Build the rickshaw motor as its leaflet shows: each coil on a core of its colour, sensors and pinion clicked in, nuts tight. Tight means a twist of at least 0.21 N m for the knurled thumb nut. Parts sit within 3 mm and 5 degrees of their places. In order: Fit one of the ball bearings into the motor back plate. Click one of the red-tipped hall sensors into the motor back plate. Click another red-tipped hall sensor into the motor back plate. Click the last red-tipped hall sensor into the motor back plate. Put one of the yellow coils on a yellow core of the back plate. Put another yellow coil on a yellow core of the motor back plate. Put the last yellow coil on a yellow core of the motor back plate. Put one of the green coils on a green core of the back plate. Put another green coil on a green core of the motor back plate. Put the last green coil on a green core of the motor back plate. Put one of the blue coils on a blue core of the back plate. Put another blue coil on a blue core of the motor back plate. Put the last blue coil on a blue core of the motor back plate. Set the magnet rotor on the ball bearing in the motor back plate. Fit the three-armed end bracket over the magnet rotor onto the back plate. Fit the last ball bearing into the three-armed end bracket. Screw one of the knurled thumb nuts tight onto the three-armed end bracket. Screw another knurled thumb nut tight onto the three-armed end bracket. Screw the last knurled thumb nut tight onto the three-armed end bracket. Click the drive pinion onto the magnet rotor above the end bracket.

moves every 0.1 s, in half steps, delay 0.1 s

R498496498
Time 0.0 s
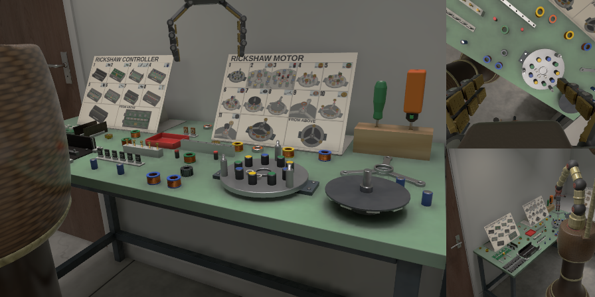C519 R492521459499600500599501514132e429371431

hold
R500494500500500498460
R508500514500504498460
R520512532500508498460
R535532552500514500460
R545548564500522500460
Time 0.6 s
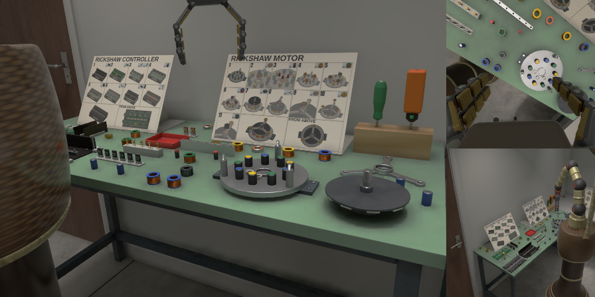C519 R495523464500600500600500510110e434376436

R546560570502526500460
R544566570502526498460
R540570565502526498460
R537572562502528498466
R537574560502528498500
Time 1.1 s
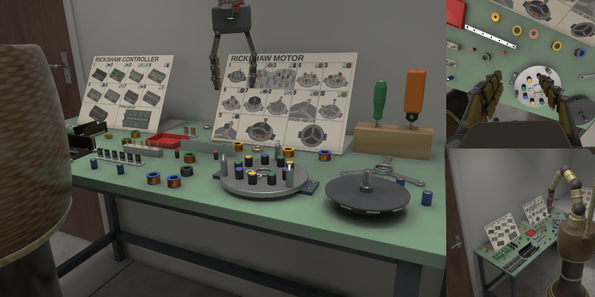C519 R508541483499600499599501486064e449395450

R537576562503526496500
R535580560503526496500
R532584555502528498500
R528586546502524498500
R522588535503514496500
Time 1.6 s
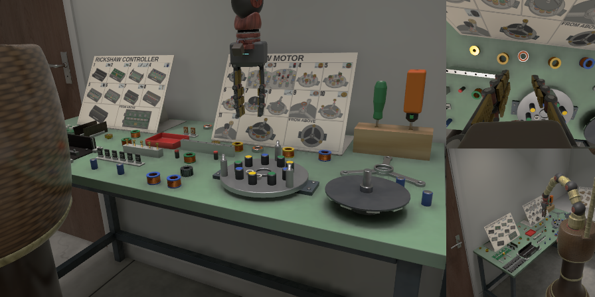C519 R518564499499600499592501461044e459419462

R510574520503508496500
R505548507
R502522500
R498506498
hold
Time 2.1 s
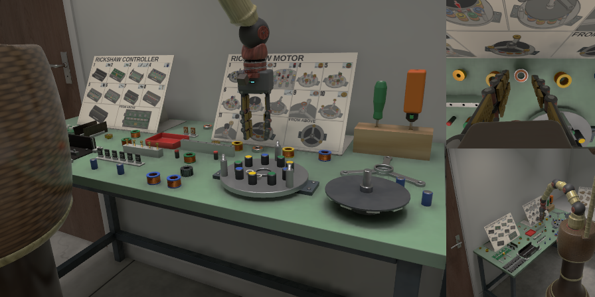C519 R520579503500600500590500456044e461430464

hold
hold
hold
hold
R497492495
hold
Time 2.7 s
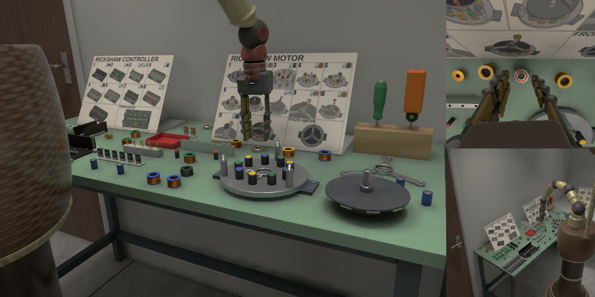C519 R520579503500600500590500456044e461430464

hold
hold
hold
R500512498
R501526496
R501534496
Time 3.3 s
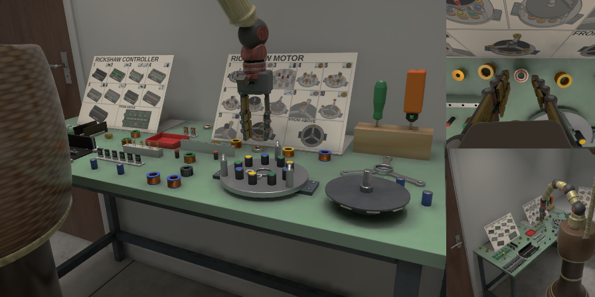C519 R520580503500600500590500456044e462431464

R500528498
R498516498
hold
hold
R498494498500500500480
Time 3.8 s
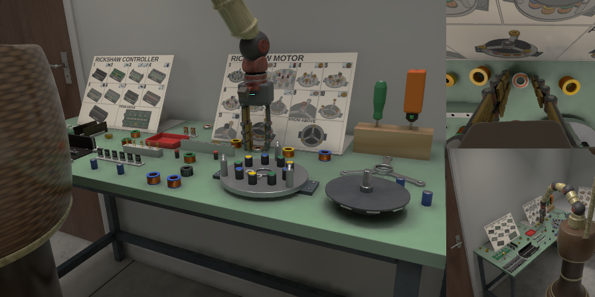C519 R521587503500600500590500456044e463436465

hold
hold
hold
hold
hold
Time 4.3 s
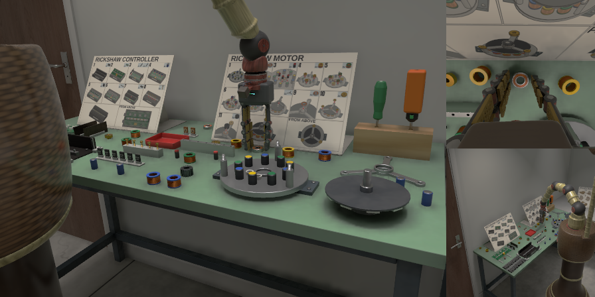C519 R521587503500600500590500456036e463437465

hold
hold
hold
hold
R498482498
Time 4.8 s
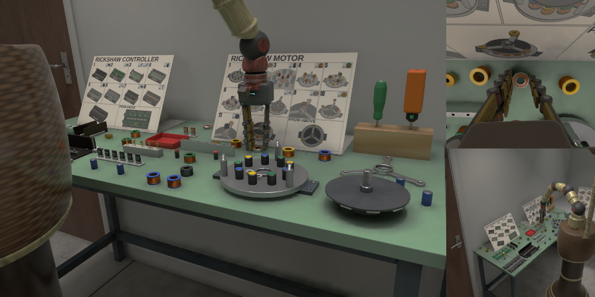C519 R521587503500600500590500456033e463437465

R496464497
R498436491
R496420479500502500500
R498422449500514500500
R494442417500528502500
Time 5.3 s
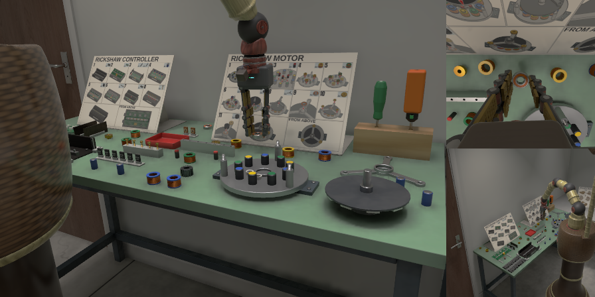C519 R520571498501600500588499452033e460422460

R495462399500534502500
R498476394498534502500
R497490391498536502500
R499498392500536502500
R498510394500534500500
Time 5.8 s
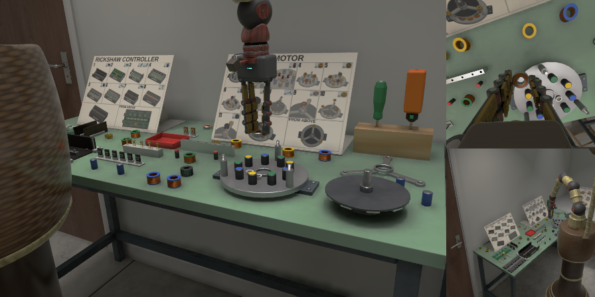C519 R520566473500600500570500429033e461413448

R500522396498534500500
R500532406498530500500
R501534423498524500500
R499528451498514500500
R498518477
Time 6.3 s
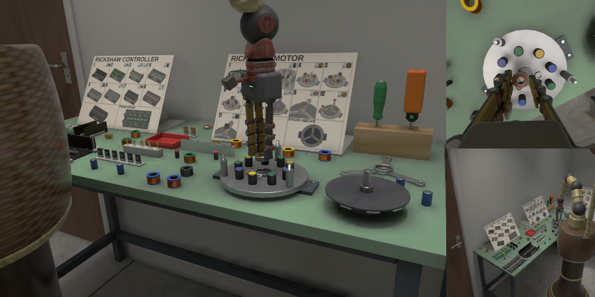C519 R520574448500600500548500412033e466415433

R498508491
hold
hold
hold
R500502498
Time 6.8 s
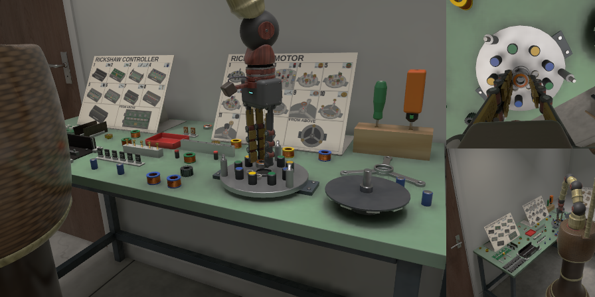C519 R519576447500600499548499412033e467416433

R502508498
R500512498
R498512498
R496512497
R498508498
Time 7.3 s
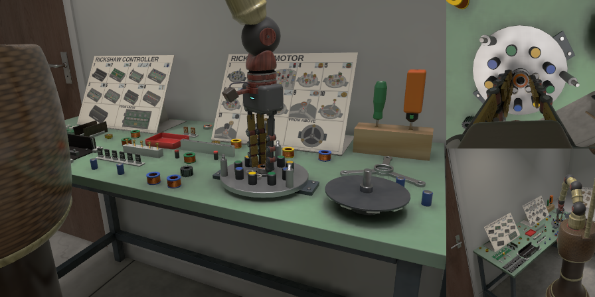C519 R520580447500600499548500412033e468419433

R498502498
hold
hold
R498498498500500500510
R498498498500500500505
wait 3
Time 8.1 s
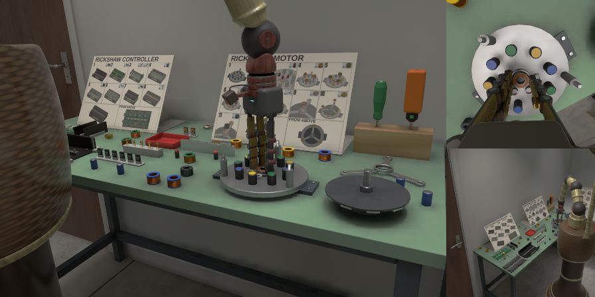C519 R520580447500600499548500412034e468420433

hold
hold
hold
R498484500
R496468501502498500486
R484448517502488500500
